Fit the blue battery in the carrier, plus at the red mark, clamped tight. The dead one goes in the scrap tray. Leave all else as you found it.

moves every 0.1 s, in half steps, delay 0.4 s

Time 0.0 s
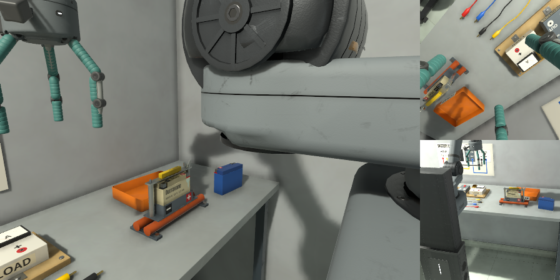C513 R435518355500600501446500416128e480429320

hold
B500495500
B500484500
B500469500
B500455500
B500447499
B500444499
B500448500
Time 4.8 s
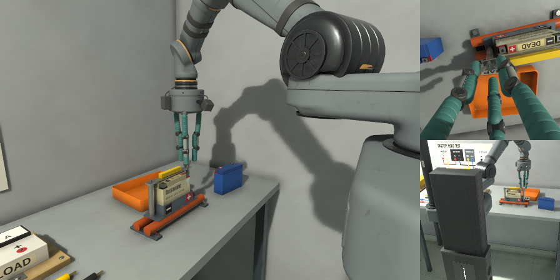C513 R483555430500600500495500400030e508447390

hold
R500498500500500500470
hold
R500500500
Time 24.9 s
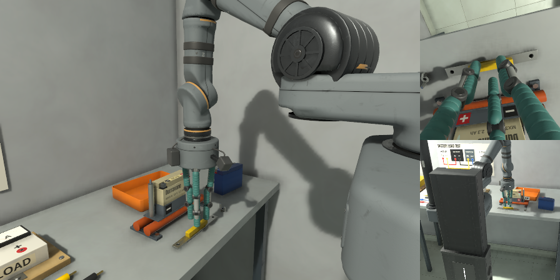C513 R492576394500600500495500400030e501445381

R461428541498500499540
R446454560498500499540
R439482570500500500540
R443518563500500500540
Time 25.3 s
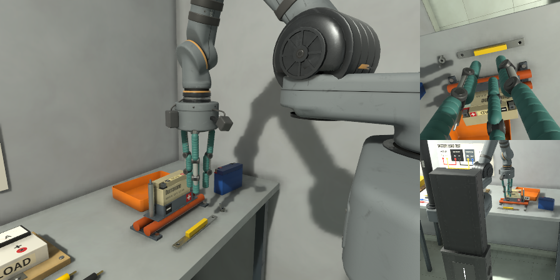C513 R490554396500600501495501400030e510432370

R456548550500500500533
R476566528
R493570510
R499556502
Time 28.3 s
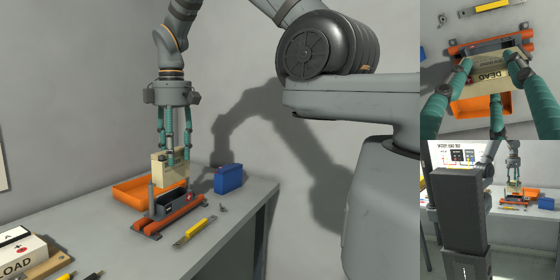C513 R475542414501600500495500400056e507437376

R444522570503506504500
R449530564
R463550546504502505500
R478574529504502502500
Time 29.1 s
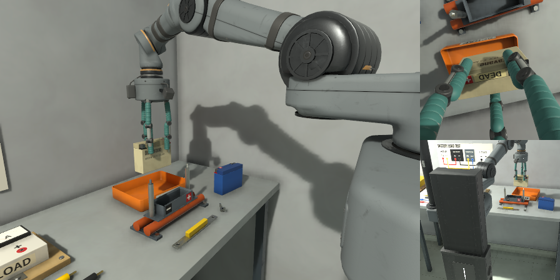C513 R457551437501600499488499401056e495468393

R500492500
hold
hold
R500510500
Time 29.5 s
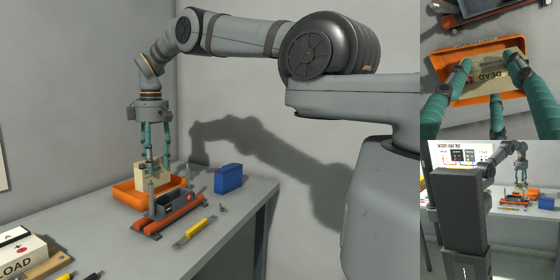C513 R457561437501600500488500401056e493473394

R500538500
R501548498
R500536500
R501520498501500503500
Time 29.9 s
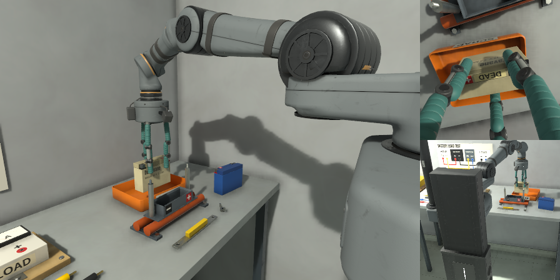C513 R457562437501600500488500401056e493473394

R503512499
R502502501
hold
hold
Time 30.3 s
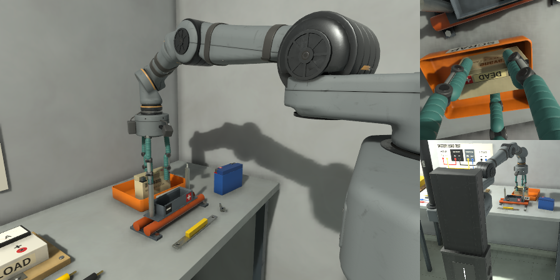C513 R457572437500600500488500401056e493479395

R500504500500500500515
hold
hold
hold
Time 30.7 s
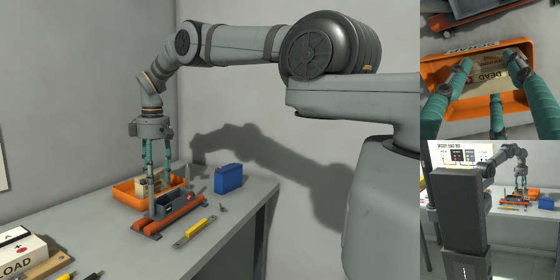C513 R457573437500600500488500401056e493479395

R501502498
hold
R500492500500500500505
R500466500
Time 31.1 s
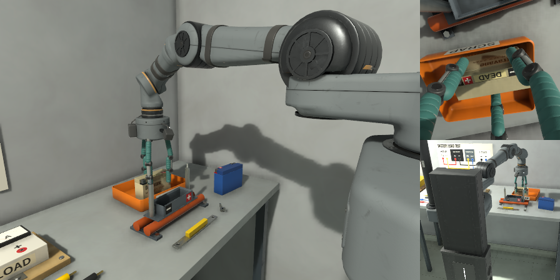C513 R457573437500600500488500401071e493480395

R500438500
R501414498
R510410503500496500500
R535428516500484500500
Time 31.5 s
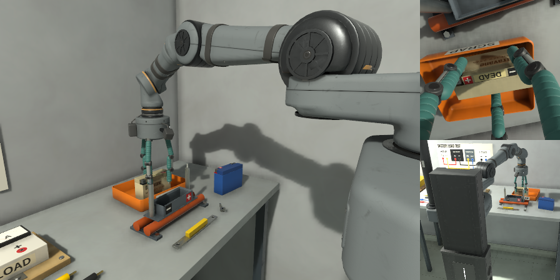C513 R457570437500600500488500401076e493477394

R562454528498472499500
R582478538498464499500
R589494541500460500500
R591500542500458500500
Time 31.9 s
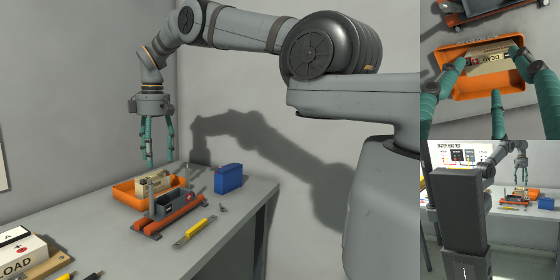C513 R460553439500600501494501400076e497466394

R591500542498458499500
R591500542498458499500
R591500542500458500500
R591500542500458500500
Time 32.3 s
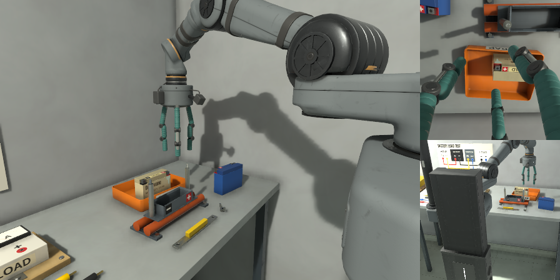C513 R479550447500600501523501403076e509459399

R589504541500458500500
R585518540500460500500
R572534535501466498500
R544552520501478498500
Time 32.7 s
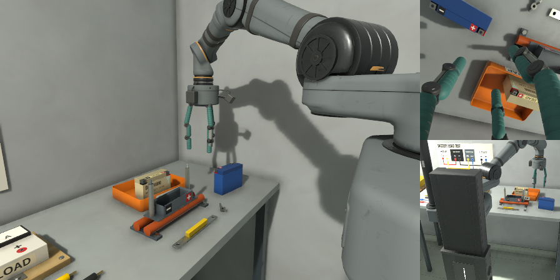C513 R499550457500600500553500415076e522458406

R516554508
R504532502502498501500
hold
hold
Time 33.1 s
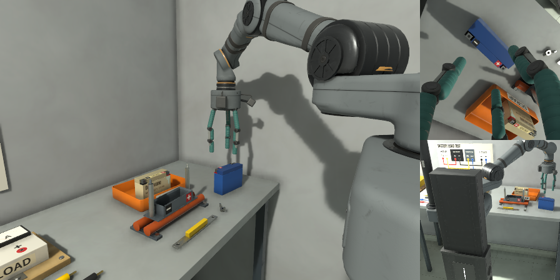C513 R515557464500600500573500431076e531462412

hold
R498514499
R499528497
R501536498
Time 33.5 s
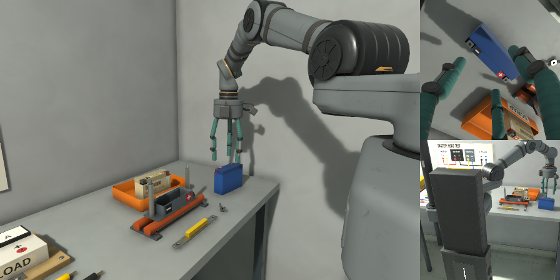C513 R515561464500600500573501432076e532463412

R502538501
R500538500
R500532500
R500522500
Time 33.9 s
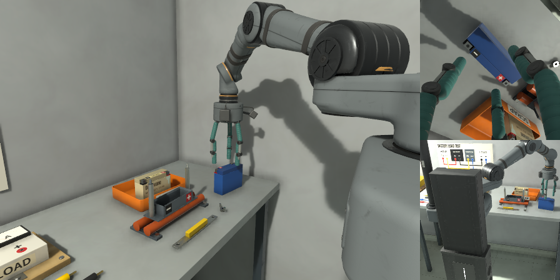C513 R515566464500600500573500432076e531466413

R500514500
hold
hold
R500500500500500500460
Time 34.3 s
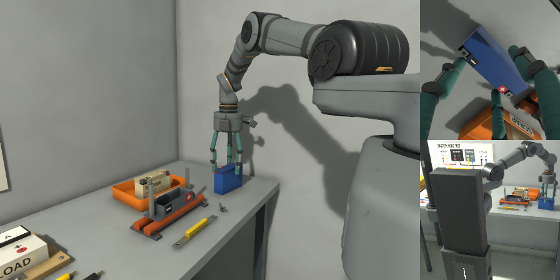C513 R515573464500600500573500432076e531470415

R500500500500500500460
R500500500500500500460
R500500500500500500460
R500500500500500500460
R499500502500500500460
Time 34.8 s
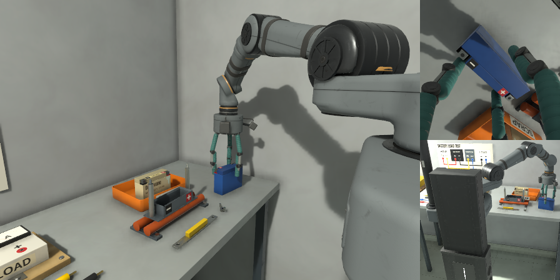C513 R515574464500600500573500432075e531470415

R499500502500500500490
R499500502500500500490
R500500500500500500490
hold
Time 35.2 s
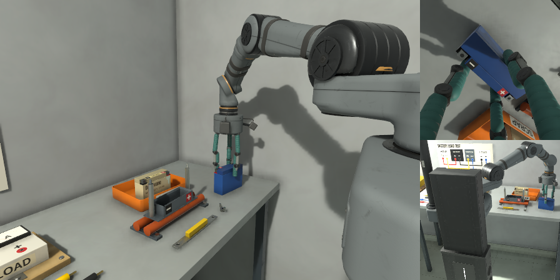C513 R515574463500600500573500432057e531471415

hold
hold
hold
R500470500
